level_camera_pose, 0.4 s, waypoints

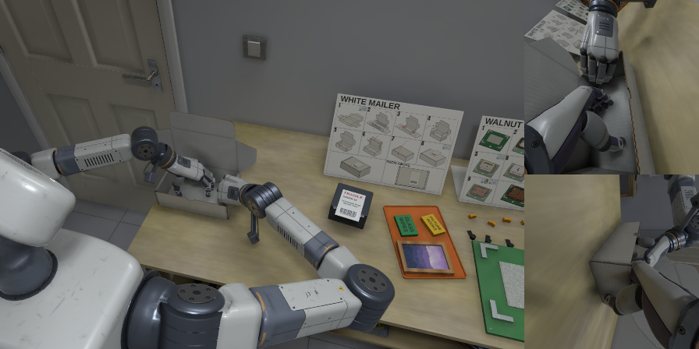R -65 867 750, 12 69 72, -99 0 16, 4, tips 15 39 123, 21 58 124, 4 58 124, -12 57 121, -26 58 109. L -191 878 757, 0 100 1, -100 0 -10, 69, tips 14 -5 124, 21 -89 125, 4 -89 125, -13 -90 122, -28 -92 108. Base. Camera 894, 1 72 69, 100 -2 0
R484717437512569572401500516004t500500500i500500500m500500500r500500500l500500500 L452719439500600501400500490069t500500500i500500500m500500500r500500500l500500500 B500500500

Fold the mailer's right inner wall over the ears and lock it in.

R484720438513558580401500516000t500510497i500496498m501498499r500498499l499500500 L452723439500600500400500491069t501500500m501501501
